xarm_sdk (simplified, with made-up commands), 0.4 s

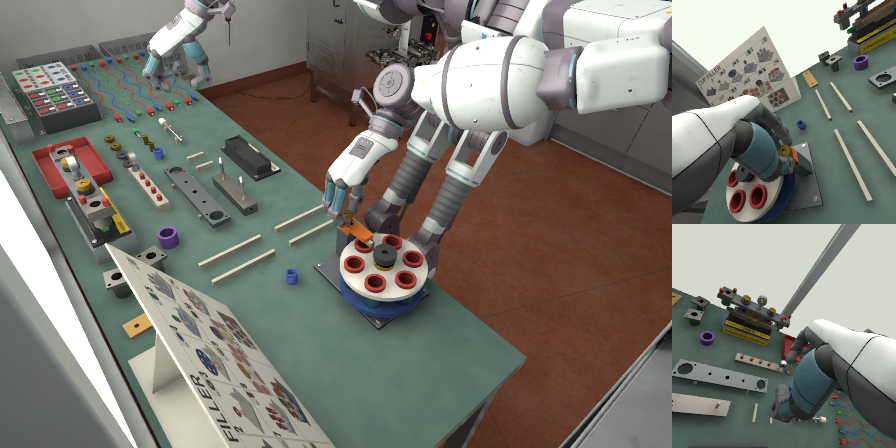R 682 -220 245, 0 0 -100, 97 -26 0, 26, tips 24 26 134, 25 90 136, 9 54 93. L 561 240 131, 4 3 -100, -98 -21 -4, 19, tips 22 -38 153, 34 -78 155, 9 -77 154. Base. Camera 1019 753 710, -48 -57 -67, -78 62 3
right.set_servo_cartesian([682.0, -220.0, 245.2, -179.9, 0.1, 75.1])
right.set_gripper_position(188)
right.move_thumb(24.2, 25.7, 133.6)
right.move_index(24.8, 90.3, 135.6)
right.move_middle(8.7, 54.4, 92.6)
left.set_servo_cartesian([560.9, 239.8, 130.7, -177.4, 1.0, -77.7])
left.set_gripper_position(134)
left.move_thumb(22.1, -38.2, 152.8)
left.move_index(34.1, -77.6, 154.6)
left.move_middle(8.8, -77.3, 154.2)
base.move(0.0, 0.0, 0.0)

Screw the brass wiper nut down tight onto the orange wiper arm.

right.set_servo_cartesian([682.0, -220.3, 245.0, -180.0, 0.1, 75.0])
right.set_gripper_position(185)
right.move_thumb(24.2, 26.1, 133.6)
right.move_index(24.8, 90.1, 134.8)
right.move_middle(8.7, 54.7, 92.3)
left.set_servo_cartesian([561.3, 240.8, 131.7, -177.1, 0.4, -113.4])
left.set_gripper_position(29)
left.move_thumb(22.7, -48.7, 150.1)
left.move_index(33.4, -73.0, 153.5)
left.move_middle(8.8, -72.4, 152.4)
base.move(0.0, -0.1, 0.0)
